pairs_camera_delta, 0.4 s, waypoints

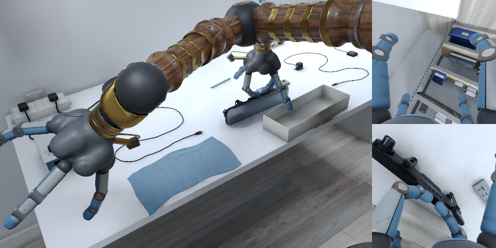R 276 -110 1249, 9 82 57, 86 -35 37, 13, tips 0 -16 163, 146 0 158, 0 16 163, -146 0 158. L -270 106 647, -71 58 40, 70 67 27, 195, tips 0 110 179, 110 0 179, 0 -110 179, -110 0 179. Camera 712, -8 -82 -57

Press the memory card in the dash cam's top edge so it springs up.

R: position x=+0 y=-5 z=-3 rotation rx=+0.0 ry=+0.0 rz=-0.1 grip=+2 thumb thumb_x=+0 thumb_y=-1 thumb_z=+1 index index_x=+1 index_y=+0 index_z=+0 middle middle_x=+0 middle_y=+0 middle_z=+0 ring ring_x=-1 ring_y=+0 ring_z=+0 | L: position x=+0 y=+0 z=+0
